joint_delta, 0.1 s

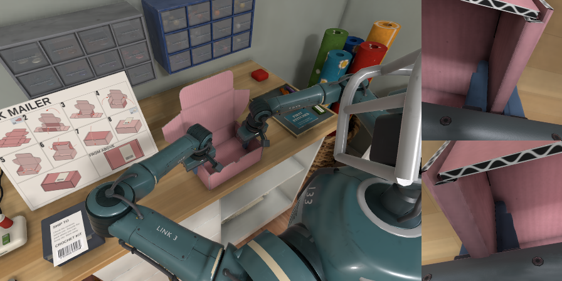R joints 89 32 -97 102 -102 79 -109, 480 -105 17, 19 1 -98, -1 100 0, 10. L joints 98 34 -106 104 -97 74 -108, 478 126 30, 19 1 -98, -2 100 1, 10. Torso joints 428. Base. Camera 29 325 706, 59 -34 -73, -54 -84 -4

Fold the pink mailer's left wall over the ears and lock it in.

R486498490493483482501499 L474491487485481480503499 T498 B500500500
